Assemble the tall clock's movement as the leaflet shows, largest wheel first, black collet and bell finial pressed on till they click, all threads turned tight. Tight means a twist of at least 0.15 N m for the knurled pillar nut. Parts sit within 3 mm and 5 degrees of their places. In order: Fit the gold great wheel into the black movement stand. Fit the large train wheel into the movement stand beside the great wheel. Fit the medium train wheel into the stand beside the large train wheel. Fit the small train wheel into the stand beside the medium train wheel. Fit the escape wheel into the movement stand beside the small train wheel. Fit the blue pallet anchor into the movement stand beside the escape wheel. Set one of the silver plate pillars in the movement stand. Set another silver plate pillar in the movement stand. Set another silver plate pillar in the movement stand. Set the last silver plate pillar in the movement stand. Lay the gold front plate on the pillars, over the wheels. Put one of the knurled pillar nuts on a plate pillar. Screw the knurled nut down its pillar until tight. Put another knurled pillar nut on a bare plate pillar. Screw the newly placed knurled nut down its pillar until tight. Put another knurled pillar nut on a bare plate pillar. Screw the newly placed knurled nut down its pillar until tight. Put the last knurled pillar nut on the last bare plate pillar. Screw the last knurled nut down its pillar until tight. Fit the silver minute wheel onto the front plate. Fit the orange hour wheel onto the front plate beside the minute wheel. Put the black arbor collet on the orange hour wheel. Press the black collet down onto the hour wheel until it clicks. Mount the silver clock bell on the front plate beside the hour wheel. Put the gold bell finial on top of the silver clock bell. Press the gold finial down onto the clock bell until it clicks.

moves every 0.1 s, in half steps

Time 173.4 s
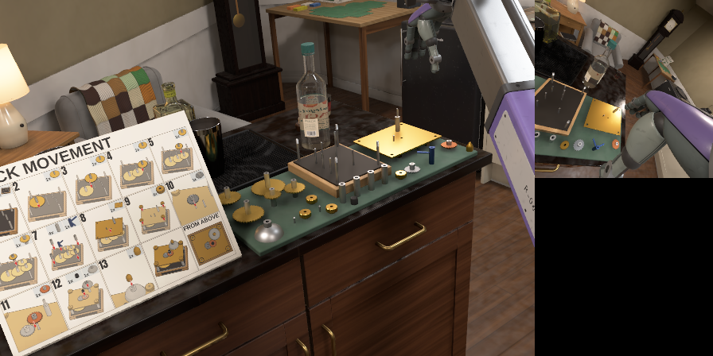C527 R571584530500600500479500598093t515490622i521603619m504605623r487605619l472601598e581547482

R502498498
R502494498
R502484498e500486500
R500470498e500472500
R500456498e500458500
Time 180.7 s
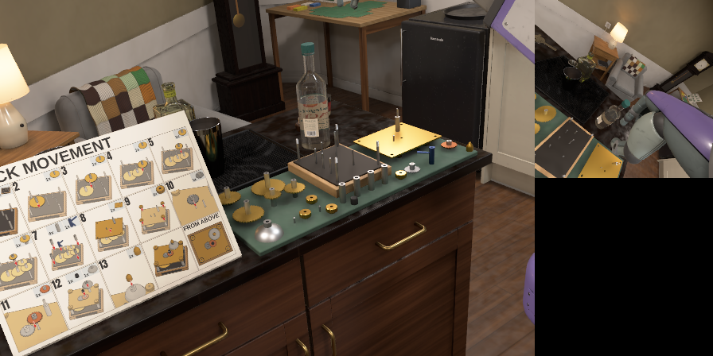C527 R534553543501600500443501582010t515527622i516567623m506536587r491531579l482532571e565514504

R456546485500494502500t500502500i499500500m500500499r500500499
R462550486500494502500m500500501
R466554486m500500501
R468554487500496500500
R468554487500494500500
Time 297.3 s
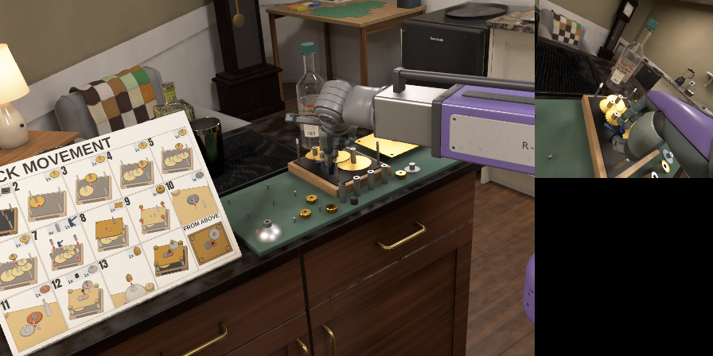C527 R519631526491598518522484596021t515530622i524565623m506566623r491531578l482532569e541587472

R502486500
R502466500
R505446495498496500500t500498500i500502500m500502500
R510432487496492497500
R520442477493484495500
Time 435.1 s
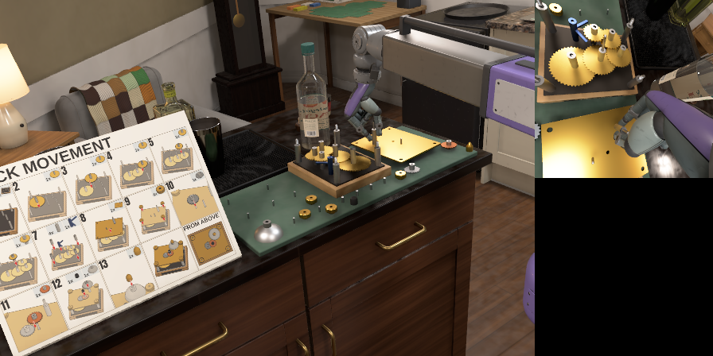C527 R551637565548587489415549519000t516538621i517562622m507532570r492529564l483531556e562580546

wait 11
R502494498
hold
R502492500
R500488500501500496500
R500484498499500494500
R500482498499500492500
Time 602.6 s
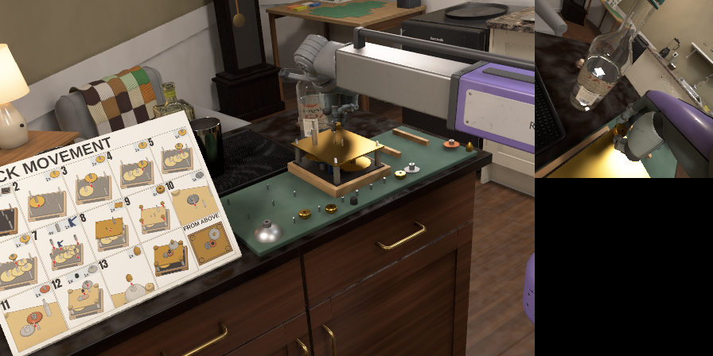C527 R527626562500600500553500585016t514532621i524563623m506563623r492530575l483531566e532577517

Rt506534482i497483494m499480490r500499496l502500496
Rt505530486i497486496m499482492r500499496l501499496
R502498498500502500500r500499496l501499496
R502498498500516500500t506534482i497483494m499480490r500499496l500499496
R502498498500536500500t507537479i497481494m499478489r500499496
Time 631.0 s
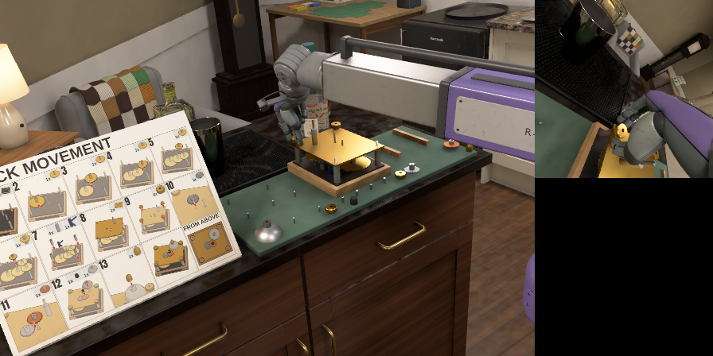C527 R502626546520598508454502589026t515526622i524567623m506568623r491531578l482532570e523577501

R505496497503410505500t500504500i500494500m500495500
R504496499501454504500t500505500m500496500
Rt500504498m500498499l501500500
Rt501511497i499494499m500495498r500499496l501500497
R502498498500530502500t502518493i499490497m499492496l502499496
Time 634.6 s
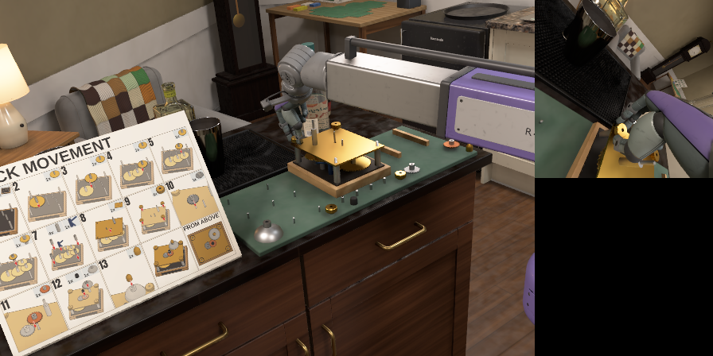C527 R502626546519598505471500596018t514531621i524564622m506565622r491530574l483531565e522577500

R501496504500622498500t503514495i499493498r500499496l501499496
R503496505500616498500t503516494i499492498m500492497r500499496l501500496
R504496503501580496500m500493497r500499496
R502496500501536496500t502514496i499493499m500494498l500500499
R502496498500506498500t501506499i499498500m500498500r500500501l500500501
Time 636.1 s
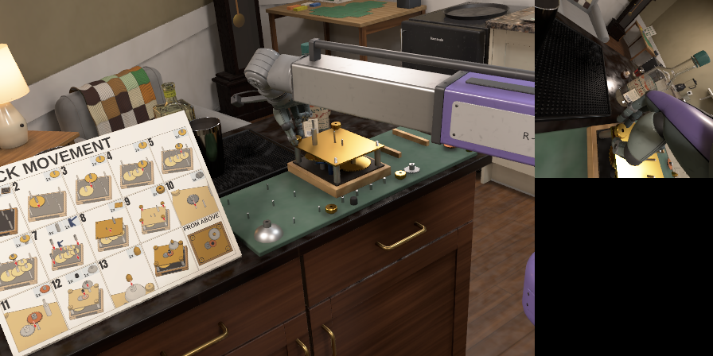C527 R502626547521598498509500600027t515526621i524568622m506568622r491530573l483530563e511577503

R503496492500380502500t500502501i499500501m500499501r500502505l499502508
R505498495502382502500t500505500i500498500m500496500
R505496497502404502500t500505500i500496500m500495500r500501502
R504496499501444504500t500502500i500495500m500497500
Rt500504499m500498499r500499498
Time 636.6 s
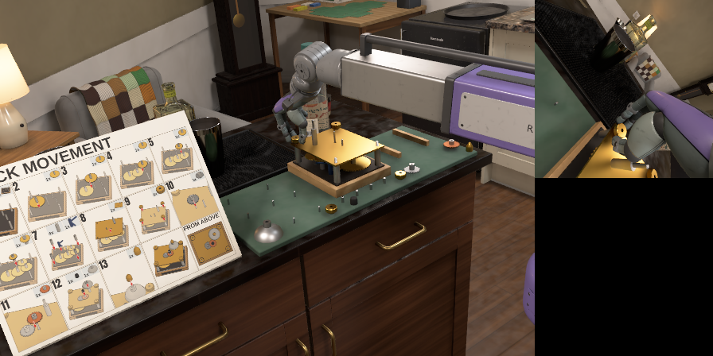C527 R502626546516598514431500572021t515529622i524565623m506565623r491532579l482532570e533577503

Rt501512496i499494499m500495498r500499496l501500498
R502498498500522500500t502519493i499492498m500492497l501499496
R502498500500564500500r500499496l502499496
R500498502500600500500t501519493i499490497m500491496r500499496l502499496
R499498504500618500500t502518494r500499496l501499496
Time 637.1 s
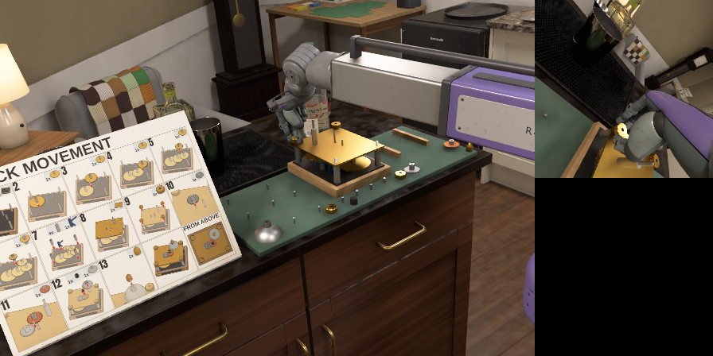C527 R502626546519598507461501592017t515532621i524564623m506564622r492530574l484531565e525577501

R501498504500620498500r500499496l501499496
R501496504500622498500i498491498m499491497r500499496l501500497
R504496503500602498500t504518493r500499496l501500498
R504496501500556498500r500499496l500500498
Rt502511497i499495499m500495498r500500498l500500499
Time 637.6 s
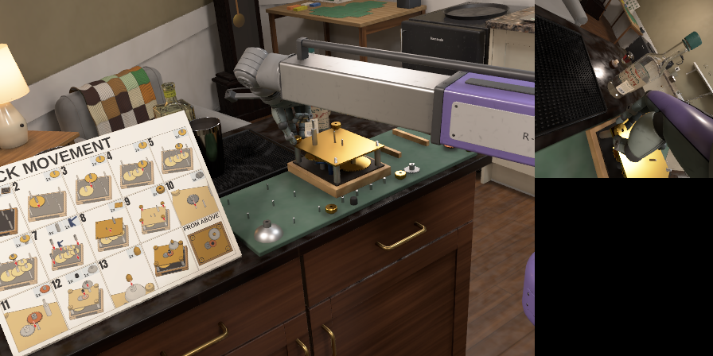C527 R502626547518598491545500589017t515531622i524563623m506563622r492529569l484530560e503577508

R502498498500500498500t500501500i500499500m501500500r500501501l500500501
R502498498t499500500i500500499m500501500r500501502
Rt499500500i500501500m500501500
Rt500500499m500501500
Rt500499500i500501500m500501500
Rt500496500i500504500m500504500
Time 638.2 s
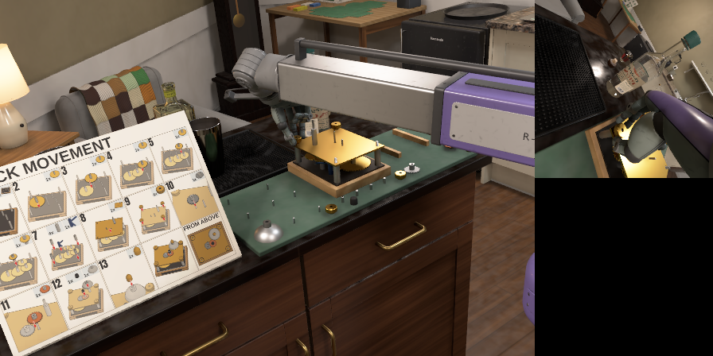C527 R502626547519598491545500589022t514529622i525565623m506566623r492530570l484530560e502577508

Rt500496500i500503500
Rm500502500r500500502l500500503
R502496498500498500500i499501500r500501503l499501505
R502496498500466500500t501499500i499501500m500501500r499500504
R503498496500422500500i499502500r499501503l499502505
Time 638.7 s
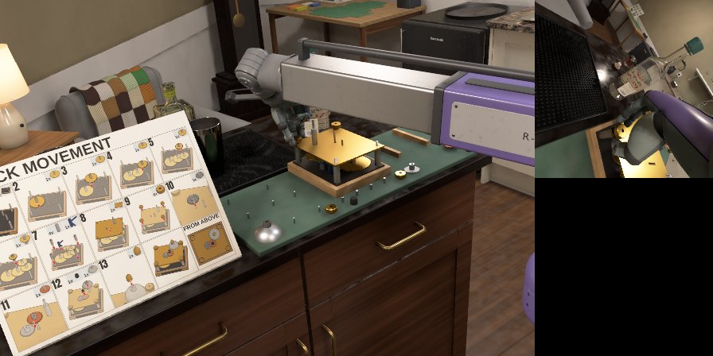C527 R502626547520598493531500595029t515525622i524569623m506570623r492530574l483530565e504577507

R503498492500392502500r500501503l500501505
R503498492500382502500t500501500i500499500r500501503l500502505
R503496492502382502500t500504500i500496500m500496500
R505496495502384502500t500505500i500496500
R505496497502414502500t500505500i500495500m500496500
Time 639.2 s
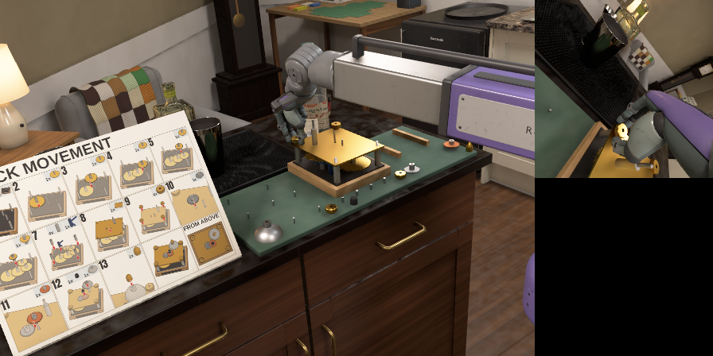C527 R502626546518598513438501578023t515529622i524566623m506567623r491531578l482532570e528577501

R504496499501456504500t500504500i500496500m500496500l500500501
Rt500504499i500498500m500498500r500500499
R502498498500500502500t501511496i499495499m500496498r500499496l501499498
R502498500500534500500t502518493i499492498m500492497l501499496
R502498502500578500500t502518493m500492496r500499496l502499496
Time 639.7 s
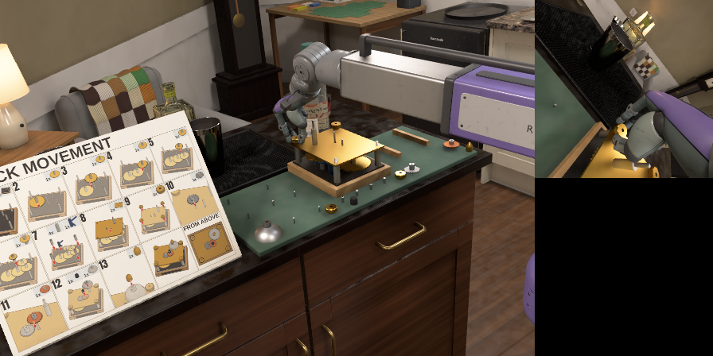C527 R502626546517598512441500581018t516531621i524564623m506565622r492530575l482531567e532577502

R500498502500610500500t501518493i499490497m499490496r500499496l502499496
R501498504500620500500r500499496l501500496
R503498505500622498500t501517494r500499496l501499496
R503496505500620498500i498491498r500499496l501499496
R504496503500588498500r500499496l501500497
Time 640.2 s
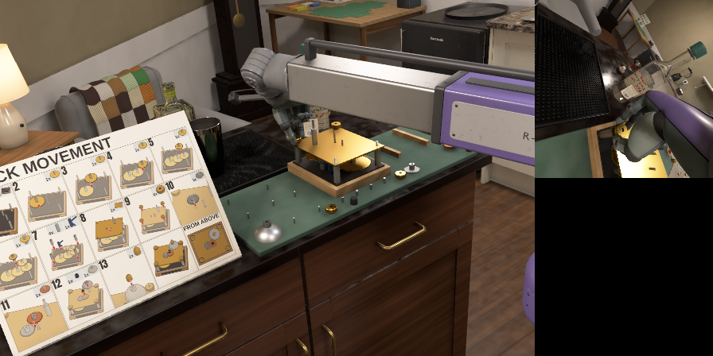C527 R502626547518598492537501593017t515531621i525563623m505564622r492529570l484530560e507577505

R504496501500542498500t502516494i498492498m500492497
R504496499500510498500t501508498i499497499m500496499r500500499l500500501
R504496499500498498500t501500500i500501500m500501500r500501502
hold
Rt500500499i500501500m500501500r500500501
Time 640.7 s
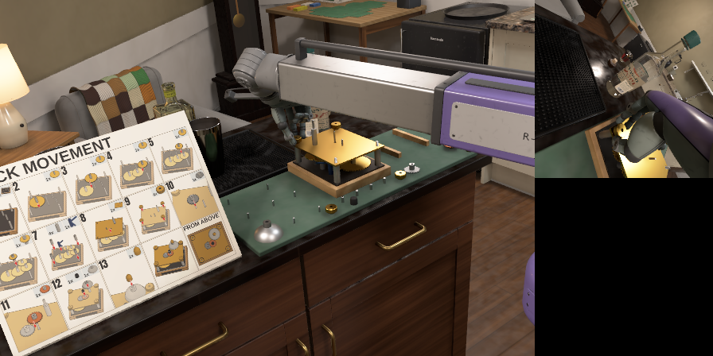C527 R502626547518598491545500589021t515529622i525565623m505565622r492529571l484530561e503577508

R502498498t500500499i500501500m500501500
Rt500499500i500502500m500502500
Rt500497500i500503500m500503500
R502498498500486500500i500502500m500502500
R501498496500444500500r500501502l500500502
R503498494500406500500i500501500m500501500r500501503l499501505
R503496492500386502500t500499500i499502500m501502500r499502504
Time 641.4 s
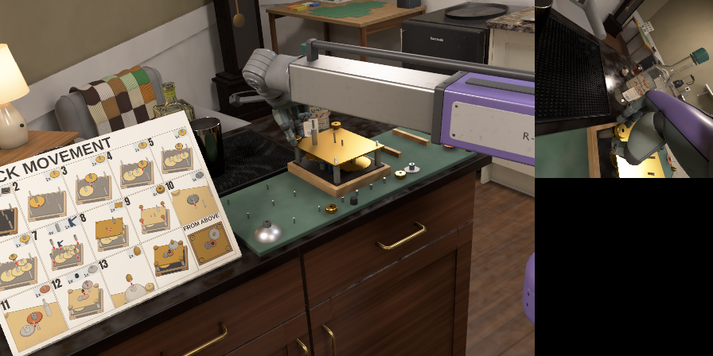C527 R502626547521598497513501599027t515526621i525568623m505568622r492530573l483530563e510577503

R503496492500380502500t500502500i499499500m501499500r499502505l499502508
R503496494502380502500t500504500i499496500m501496500
R505496497502396502500
R506496499501438504500t500503501i500496500m500496501l500501502
R504496499501476504500t500499500m500499500
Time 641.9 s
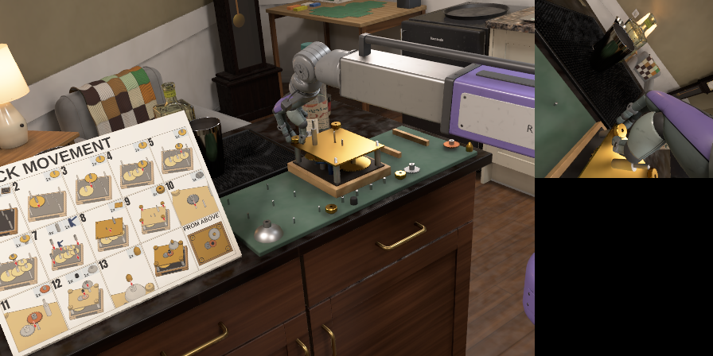C527 R502626546516598514432501573021t515529622i524565623m507565623r491532578l482532570e533577503

Rt501507498i500497499m500498499r500499498l500500499
R502498498500512502500t501514495i499494498m499494497r500499496l501499497
R502500500498554500500t502519493i499492498m499492496l502499496
R500498502498596500500t502517494r500499496l502500496
R499498504500616500500i498490498m500492497r500499496l502500496
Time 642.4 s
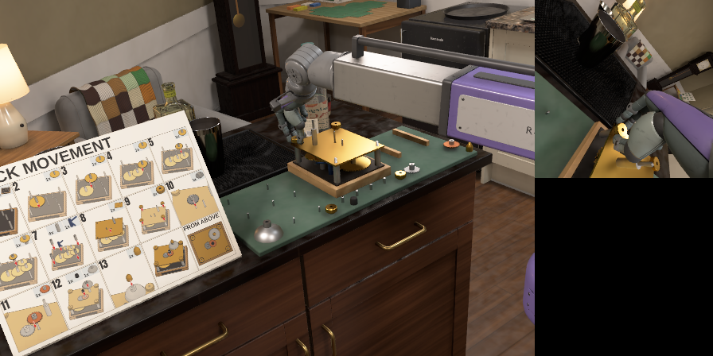C527 R502626546519598508457501590017t515532621i524564623m506564622r491531575l483531566e526577501

R499496504502622500500r500499496l501499496
R501496504502622498500r500499496l501499496
R504498503501608496500r500499496l500499496
R502496500501566496500t501517494i499491498r500499496
Rt501511496i499494498m500495498r500500498l500500499
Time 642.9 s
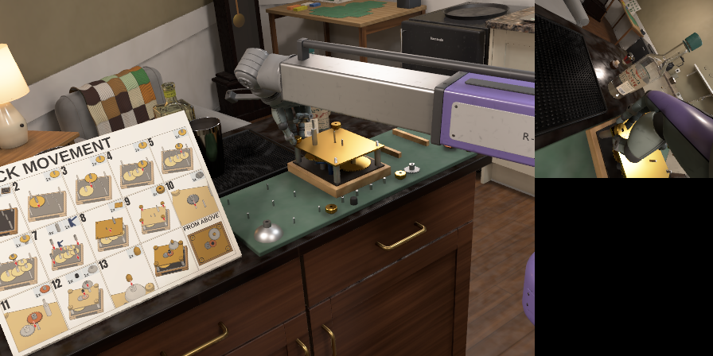C527 R502626547518598491544500590017t515531621i524563623m506564622r491529569l483530559e503577508

R504496499500502500500t500503500i500499500m500499500r500500501l500500501
R504498499500496500500t500499500i500501500m500500499r500501502l500500502
Rm500501500
R502498498t500499500i499501500
Rm500501500
Rt500497500i500503500m500503500
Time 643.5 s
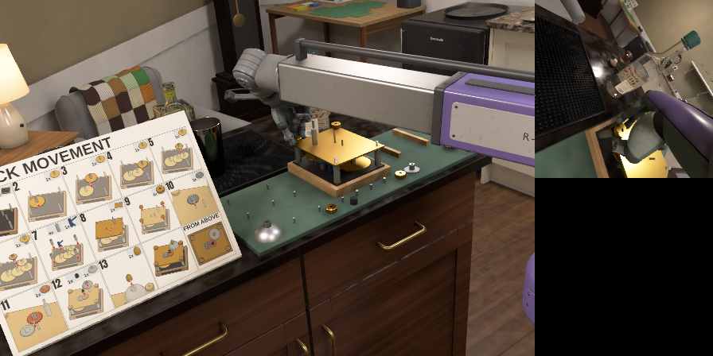C527 R502626547519598491544500590022t515529622i523566623m506565622r492530571l483530561e503577508

Ri500503500
Rl500500501
R502498498500494500500i500502500m500501500r500501503l500501505
R502498498500458500500t500499500m500501500
R503498496498416500500m500502501r500501503l500500504
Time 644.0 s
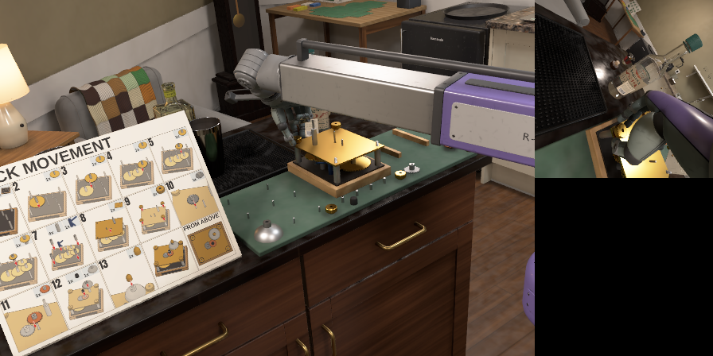C527 R502626547520598493535500594028t515526621i523569623m506569622r492531574l483530564e505577506

R503496492500390500500r500501503l500500503
R503496492500382502500t500501501i500498500m500500501r500500503l499502506
R503496492502380502500t500504501i500494500m500496500
R505496495501386504500t500505500m500494500
R505496497501422504500t500506500i500495500m500494500
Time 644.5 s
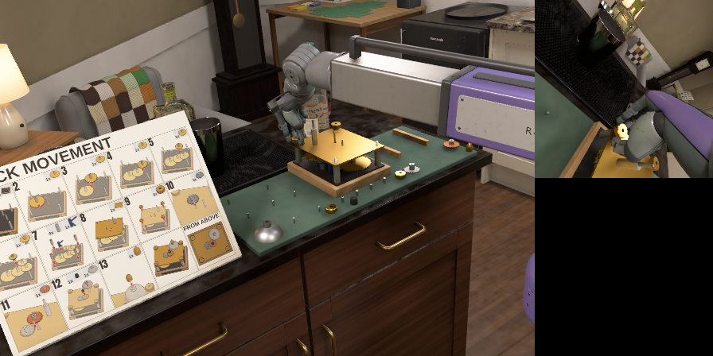C527 R502626546518598512441501581022t515529622i524565623m506566623r492531578l482532570e529577501

Rt500505498i500497499m500498499l501500500
Rt501511496i499493498m500496497r500499496l501500497
R502498498500504502500t502518493i499491498m500492496l502499496
R502498500500542500500t502519493i499491498r500499496l502499496
R500498502500584500500i499491498r500499496l502499496
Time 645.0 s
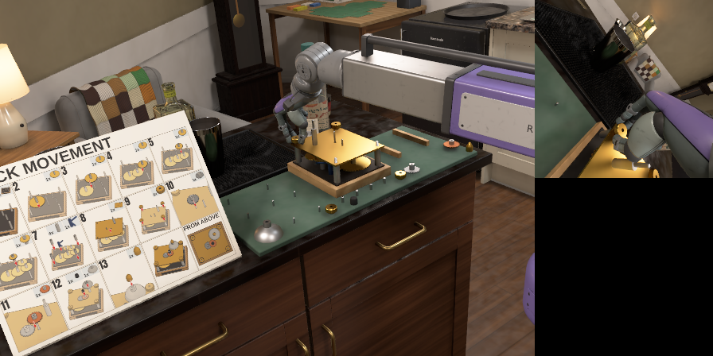C527 R502626546516598512438500578017t515532621i524563623m507564622r492530575l483531566e531578502

R500498502500612500500i498490497m499492497r500499496l501499496
R501496504500620500500i498490498r500499496l501499496
R503496505500622498500r500499496l501500496
R503496505501618496500r500499496
R504496503501580496500r500499496l500500498
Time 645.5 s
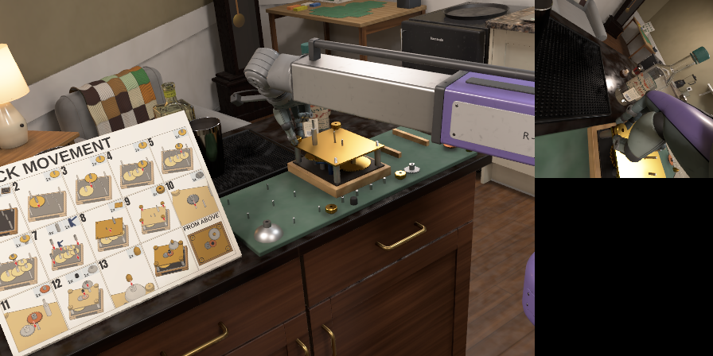C527 R502626547519598493531501595017t515531621i524562623m506564622r492529569l484530560e506577506

R504496499500536498500t502514495i498493498m500494498l500500499
Rt501506498i499498499m500498499r500501500
R504496499500498498500t501500500i500501500m500501500r500501502l500500501
hold
R502498498500498500500t500499500i500501500m500501500r500500501
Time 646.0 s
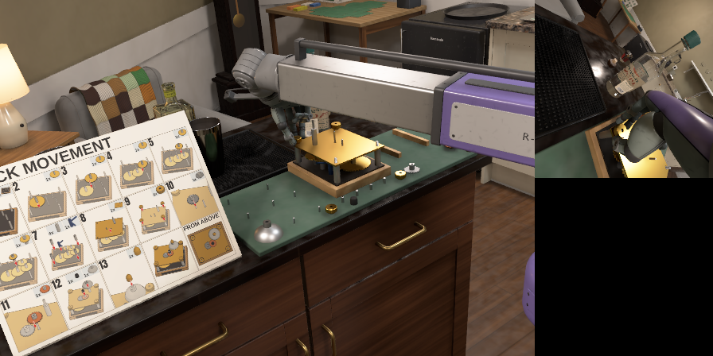C527 R502626547519598491545500589020t515530622i524564623m506565622r492529569l483530559e502577508

R502498498i500501500m500501500
Rt500498500i500502500m500503500
Rt500495500i500506500m500505500r500500502l500500503
Rr499501505l500501507
Rt500498500m500502501r499501503l500500504
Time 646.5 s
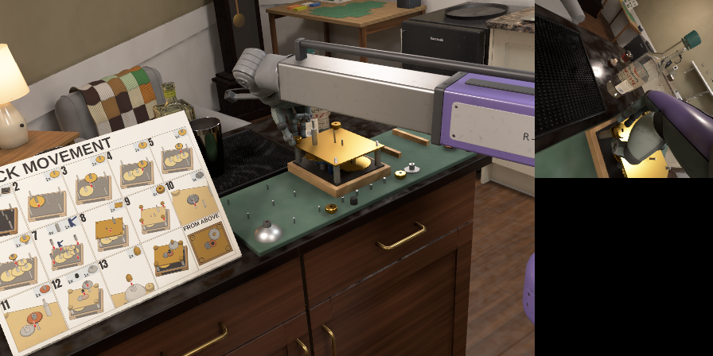C527 R502626547518598491545500589029t515525622i524569623m506570622r492529572l483530563e503577508

R502498498500492500500i500501500r500501503l499502506
R503498496500454500500r500501503
R503498494500412500500r500501503
R503496492500388500500l500501502
R503496492500380502500t500502500i500497500m500497500l500501503
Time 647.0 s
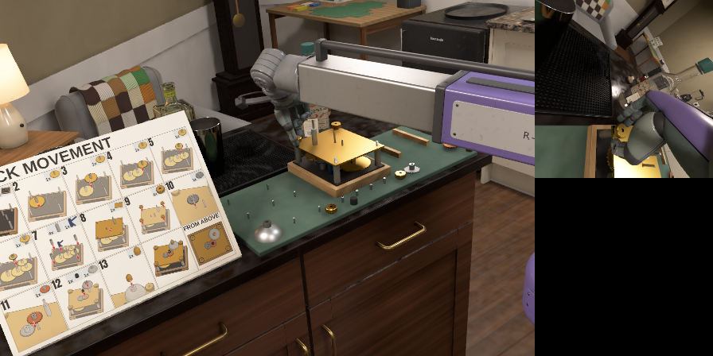C527 R502626547522598500497501600030t515525622i524571623m506570623r492531577l482532568e514577502

R505496493500380502500t500505500i500494500m500494500
R507496495502388502500i500494500m500494500
R504496499503428505500t500504500i500495500m500495500l500500501
R502496500501470504500t500499500i499498500m500498499
Rt500507498i499495499m500496498r500500498l501500499
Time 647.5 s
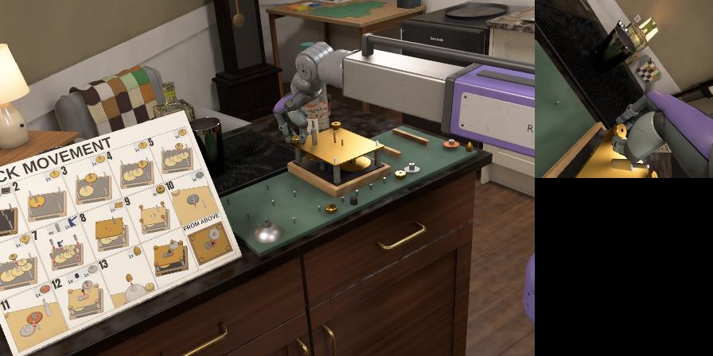C527 R502626546515598515431500572021t515529622i524564623m506564623r491531578l482532570e533578503

R502498498500506502500t501515495i499492498m500493497r500499496l501499496
R502498498500546500500t502520493i499491498m500491497l502499496
R500498500500588500500r500499496l502499496
R500498502500614500500i498490497m500490496r500499496l502500496
R501498504500620500500r500499496l501499496
